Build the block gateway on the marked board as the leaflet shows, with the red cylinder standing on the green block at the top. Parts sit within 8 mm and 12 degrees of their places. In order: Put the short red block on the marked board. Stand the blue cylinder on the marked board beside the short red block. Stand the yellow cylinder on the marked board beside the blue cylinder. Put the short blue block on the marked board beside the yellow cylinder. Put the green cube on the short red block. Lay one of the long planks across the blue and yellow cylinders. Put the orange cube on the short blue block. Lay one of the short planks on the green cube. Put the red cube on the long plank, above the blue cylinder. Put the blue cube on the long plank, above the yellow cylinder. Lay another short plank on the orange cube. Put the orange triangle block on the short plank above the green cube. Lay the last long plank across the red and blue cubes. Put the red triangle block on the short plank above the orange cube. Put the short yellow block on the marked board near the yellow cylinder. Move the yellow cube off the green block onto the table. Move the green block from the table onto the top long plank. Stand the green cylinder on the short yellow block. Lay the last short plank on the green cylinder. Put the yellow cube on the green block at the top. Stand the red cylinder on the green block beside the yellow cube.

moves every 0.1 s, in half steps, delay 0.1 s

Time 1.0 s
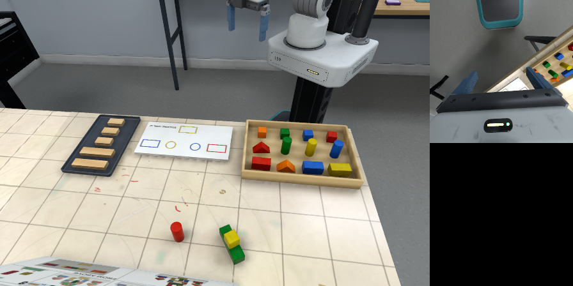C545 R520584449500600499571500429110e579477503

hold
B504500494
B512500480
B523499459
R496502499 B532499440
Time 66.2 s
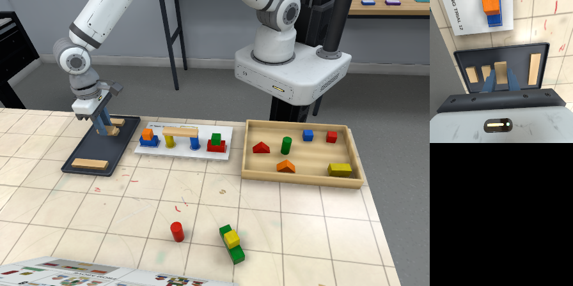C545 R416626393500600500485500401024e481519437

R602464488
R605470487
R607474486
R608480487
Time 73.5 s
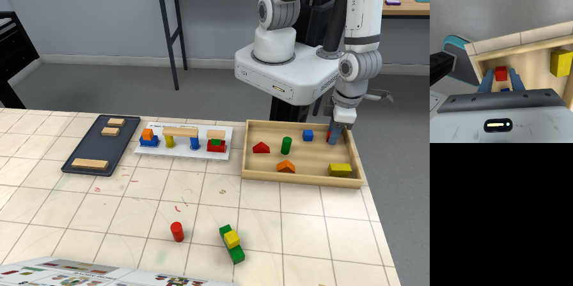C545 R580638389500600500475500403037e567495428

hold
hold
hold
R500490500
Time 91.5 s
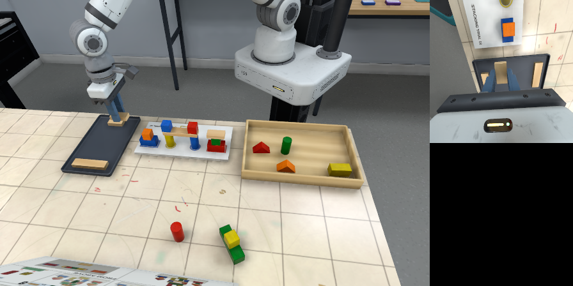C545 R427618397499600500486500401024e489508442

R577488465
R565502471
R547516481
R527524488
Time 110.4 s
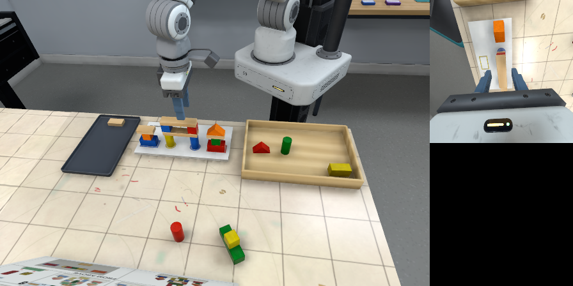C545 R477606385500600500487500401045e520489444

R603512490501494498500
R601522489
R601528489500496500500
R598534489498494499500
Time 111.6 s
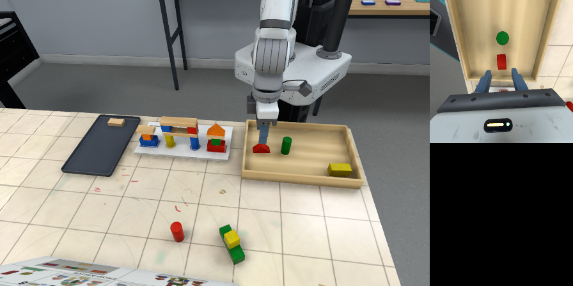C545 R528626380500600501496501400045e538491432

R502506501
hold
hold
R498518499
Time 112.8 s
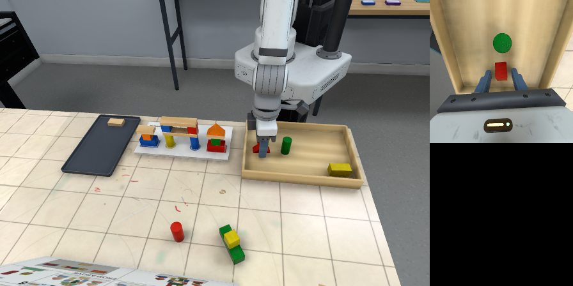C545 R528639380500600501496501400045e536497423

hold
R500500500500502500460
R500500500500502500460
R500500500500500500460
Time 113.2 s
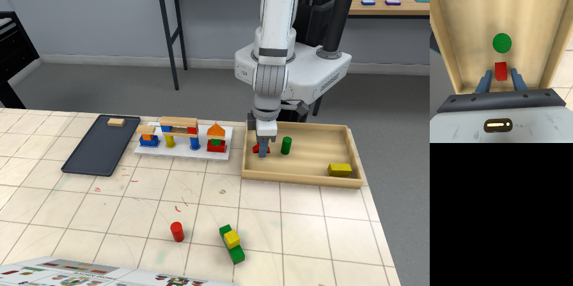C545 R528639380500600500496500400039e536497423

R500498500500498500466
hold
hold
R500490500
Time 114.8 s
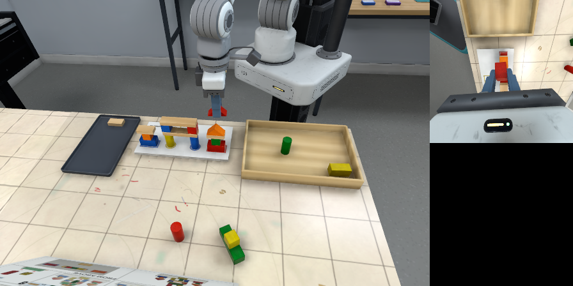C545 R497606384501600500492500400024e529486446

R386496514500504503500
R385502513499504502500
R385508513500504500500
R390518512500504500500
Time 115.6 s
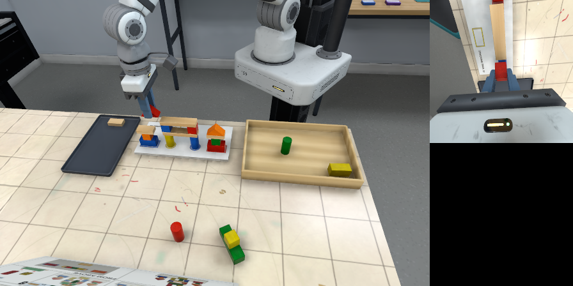C545 R450610389500600500486500401024e506496442

R473538502
R492528501
hold
hold
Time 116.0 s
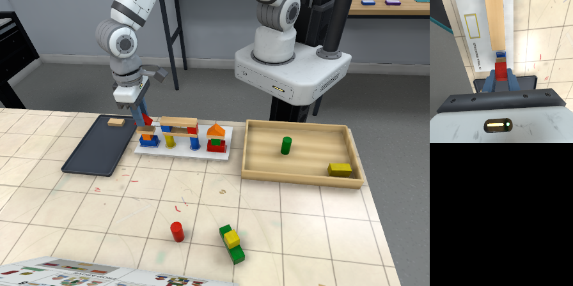C545 R445617390500600500486500401024e500501439

hold
hold
R500512500
R500522500
R500524500
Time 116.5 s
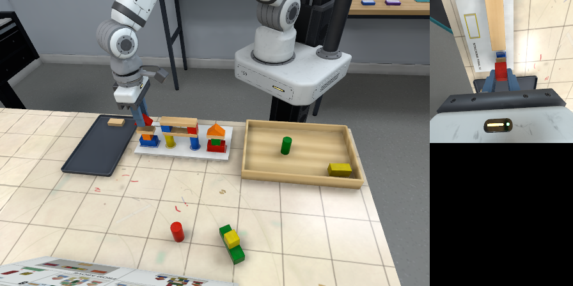C545 R445618390500600500486500401024e500501439

R500516500
R502512501
hold
hold
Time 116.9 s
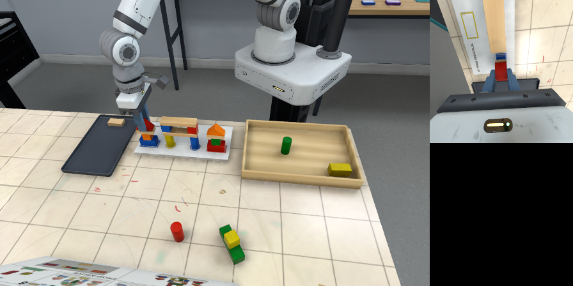C545 R445622390500600500486500401024e498503438

R500500500
hold
hold
R500500500500500500513
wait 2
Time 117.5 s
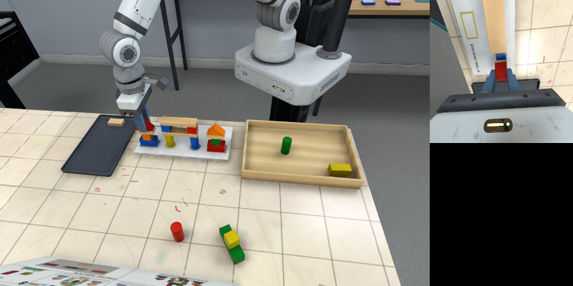C545 R445622390500600500486500401024e498503437

hold
hold
hold
R500496500
R500482500
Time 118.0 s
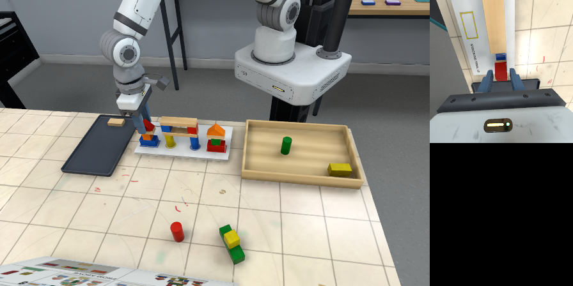C545 R445622390500600500486500401037e498503437

R500462500
R503440500
R511430498
R546444490
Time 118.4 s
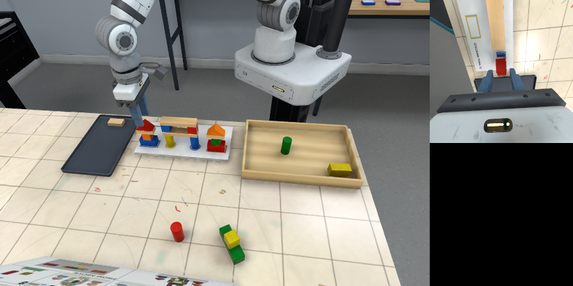C545 R445613390500600500486500401037e501500440

R580464481
R603482473
R608492474500498500500
R609502475
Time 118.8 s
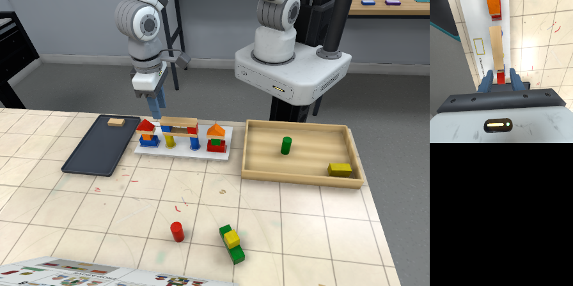C545 R462606385499600500486500401037e511493442

R608504474
R609506472500498497500
R609508472
R608510474500498500500
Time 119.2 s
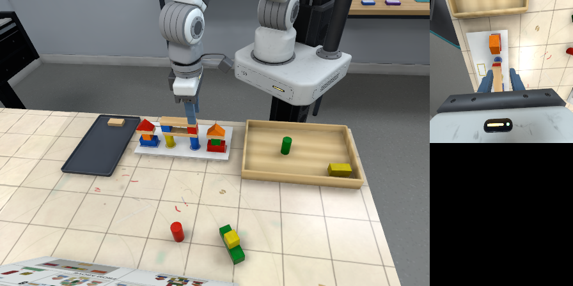C545 R485607380500600500488500401037e522490441

R608510474
R608512474
R608514474500498497500
R608516474
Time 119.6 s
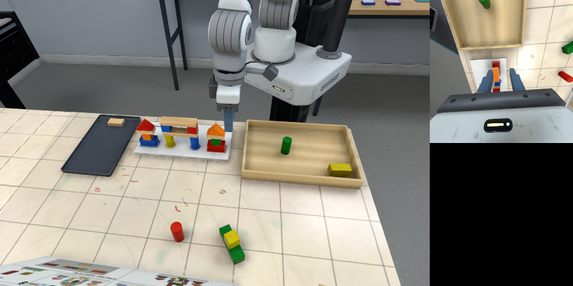C545 R508610375499600500488500401037e531488439

R608516474498498499500
R608518474
R606518473
R606520473501498498500
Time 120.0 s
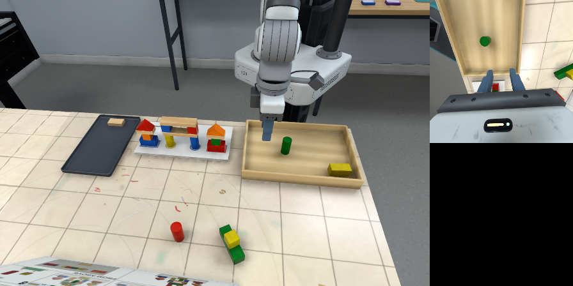C545 R530614369499600500489500401037e540489436

R606522473
R606524473498498499500
R603526473498498499500
R598528477
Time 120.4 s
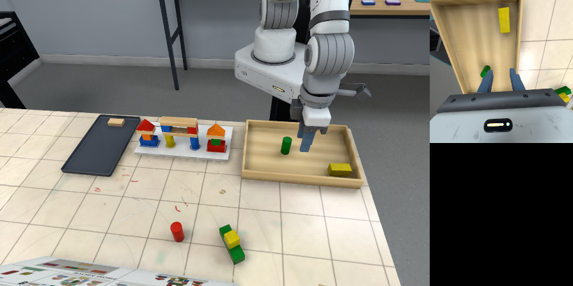C545 R553618364500600500491500400037e549492429

R591528476
R579528479
R562528484498498499500
R543528490
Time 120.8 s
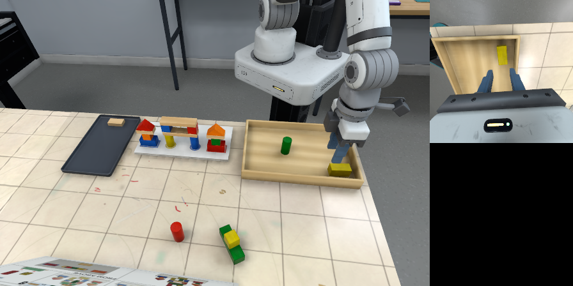C545 R571624359500600500491500400037e559497423

R526526492
R512516497
R504506498
hold
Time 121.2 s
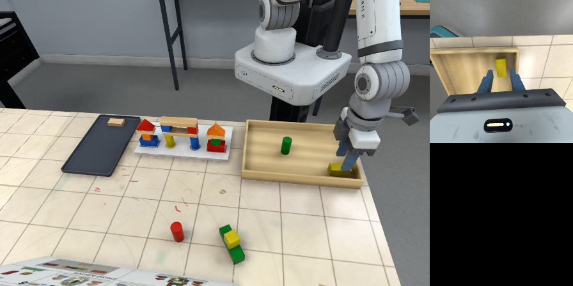C545 R576629358500600500492500400037e562500419

hold
R500512500
R502526501500498500500
R502530501
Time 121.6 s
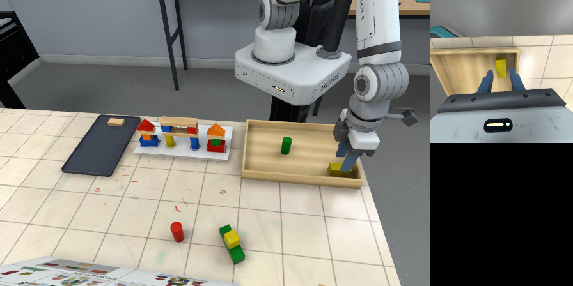C545 R576630358500600500492500400037e562501419

R500526500
R500518500
R500514500
hold
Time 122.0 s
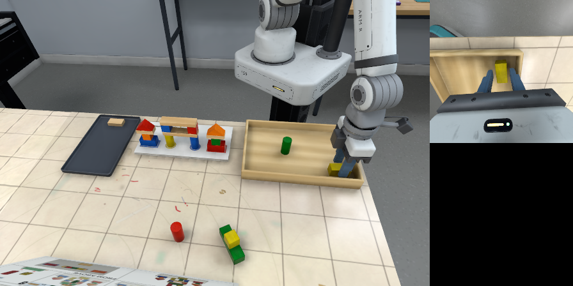C545 R576636358500600500493500400037e563504415

hold
hold
R500500500500500500463
hold
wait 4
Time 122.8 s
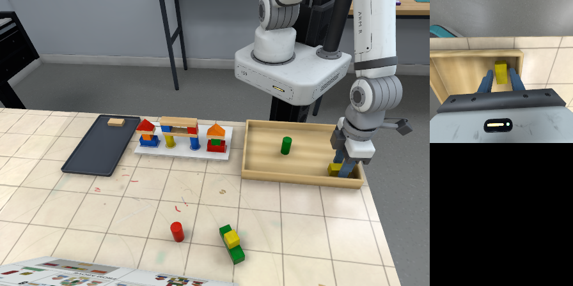C545 R576636358500600500493500400037e563504415

hold
hold
hold
hold
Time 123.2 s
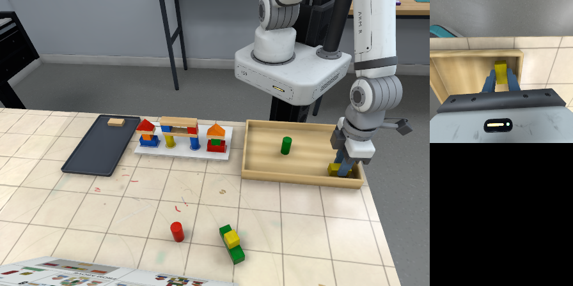C545 R576636358500600500493500400024e563504415

R500490500
R500470500
R488452506
R468444516
R445442526500502500500
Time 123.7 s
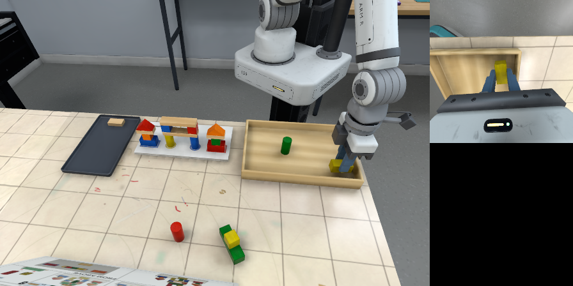C545 R575631358500600500493500400024e562501418

R422444536
R407450543502502501500
R400458545502502501500
R400464545502502501500
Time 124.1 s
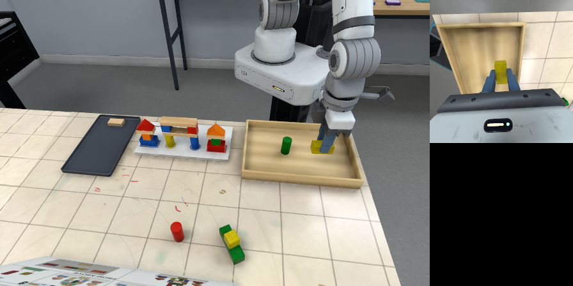C545 R560619365500600499492499400024e554492429

R398466548502502501500
R396470547502502501500
R396476547
R395480548500502500500
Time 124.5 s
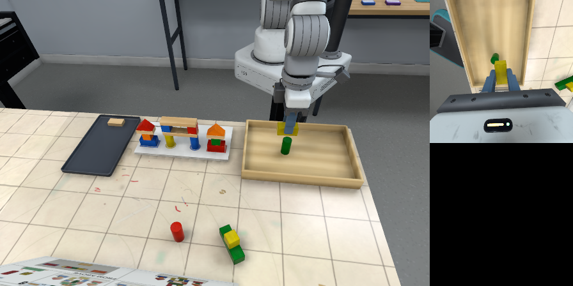C545 R539612375500600500490500400024e545486440

R392482549500504500500
R394486547
R394494547
R392498549502502501500
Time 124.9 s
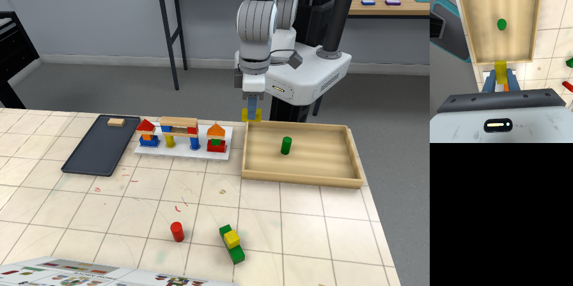C545 R517608384501600499488499401024e537484448

R392504549
R394514547502502501500
R395524546
R402538543500502503500
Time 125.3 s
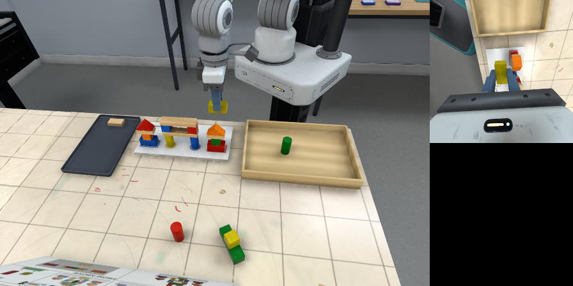C545 R495609394501600500487500401024e529484451

R413552539500502503500
R430562530
R451566518
R473562509
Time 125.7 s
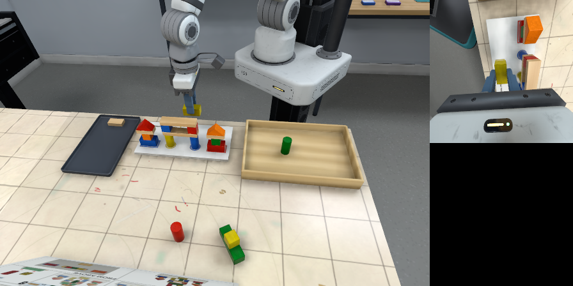C545 R477619402501600500486500401024e517489447

R488550506
R496532502
R499514502
R500504500
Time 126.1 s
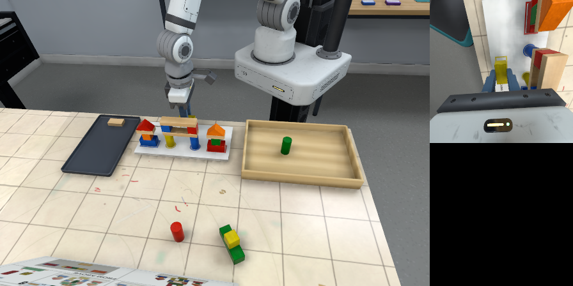C545 R473629404500600500486500401024e510494442

hold
hold
R500510500
R498522499500502500500
R498526499
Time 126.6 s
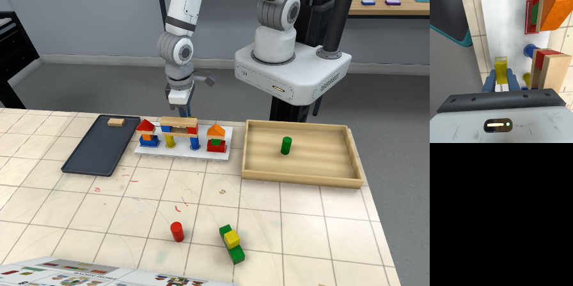C545 R473630404500600500486500401024e509494442

R500520500
R502512501
R500506500
hold
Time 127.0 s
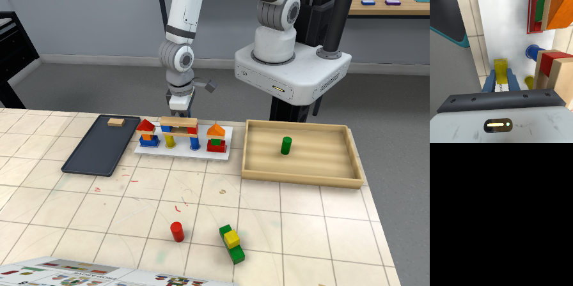C545 R473635404500600500485500401024e507497439

hold
R500502500500500500521
hold
hold
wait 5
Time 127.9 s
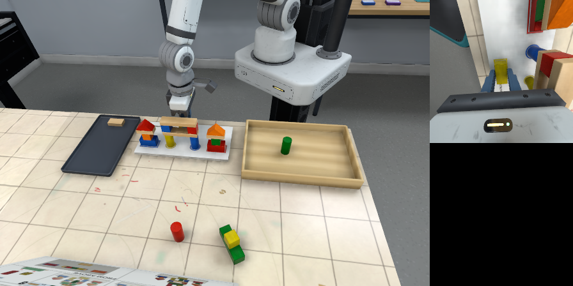C545 R472635404500600500485500401031e507497439

hold
hold
R500490500
R500472500
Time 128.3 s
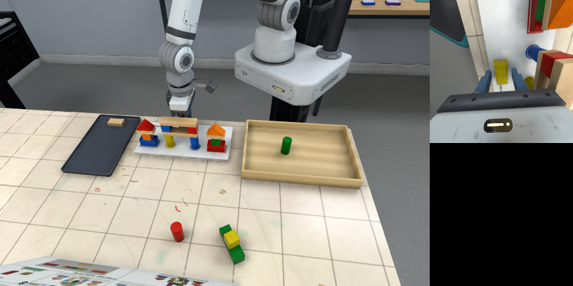C545 R472635404500600500485500401045e507497439

R500452500
R500434500
R501418498
R502406494501502498500
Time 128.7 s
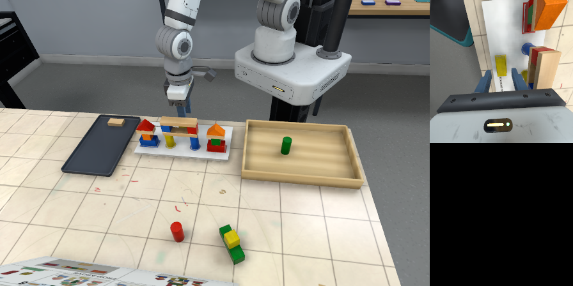C545 R472626404500600500485500401045e511492444

R510416470501508498500
R520442435500520500500
R529468406500528500500
R533486397500530500500
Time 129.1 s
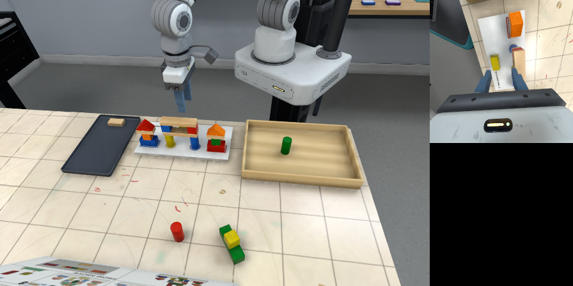C545 R475609395500600500476500403045e519487449

R534494395500530500500
R534500395500532500500
R534502393500532500500
R533506394498532499500
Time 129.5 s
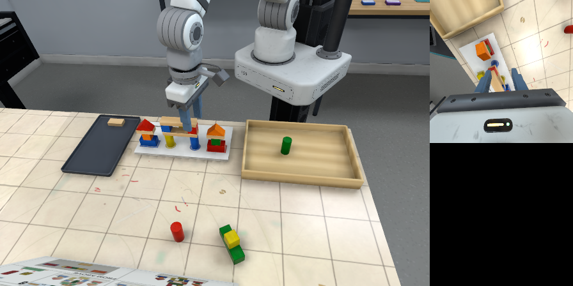C545 R482608375500600501457501410045e521492438

R534508395497530500500
R534510395499530502500
R534512395499530502500
R532516396498532499500
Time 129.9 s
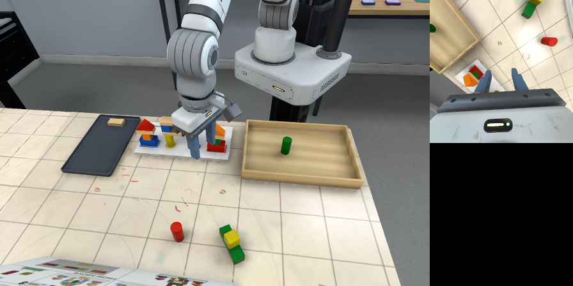C545 R490610351500600501436500423045e522500424

R532518396498532499500
R533522397499530502500
R534526400499528502500
R530528407497528500500
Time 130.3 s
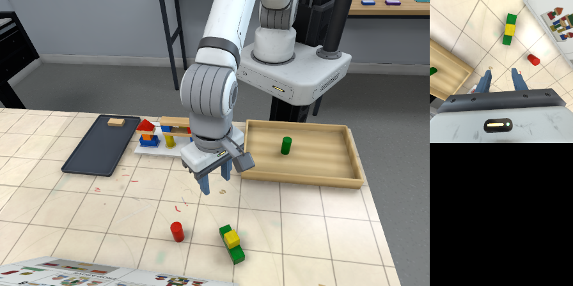C545 R497614329500600501420500440045e524512410

R523532420498524499500
R520534435500520500500
R515534454499514502500
R509532472497508500500
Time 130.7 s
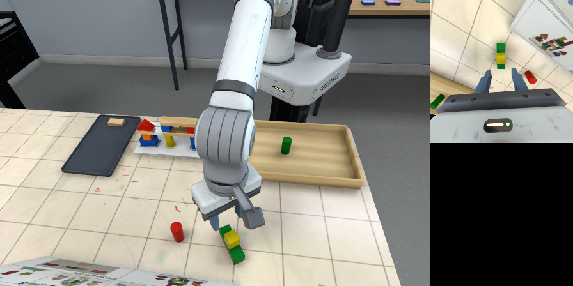C545 R502621313500600501411501454045e525528398

R505522486
R502510494
R501502498500500500500
hold
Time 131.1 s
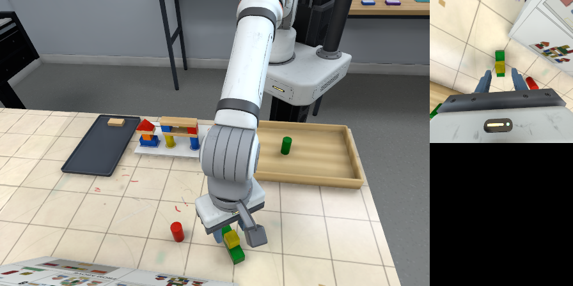C545 R503625310500600500410500456045e525533395

hold
R503508502500502500500
R506516502500504500500
R504526501500504500500
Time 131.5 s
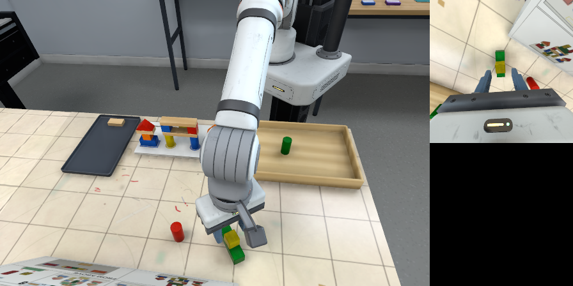C545 R504626311500600500410500457045e525534395

R502528501
R500526500
R500522500
R500518500
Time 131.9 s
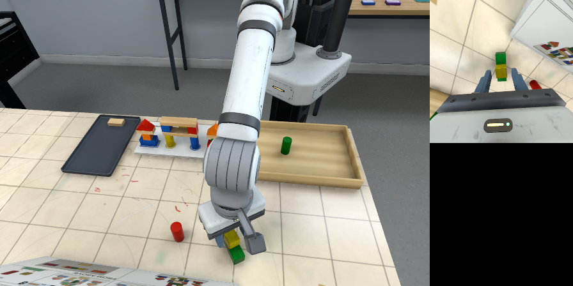C545 R504631311500600500409500458045e525536394

R502512501
R500504500
hold
hold
hold
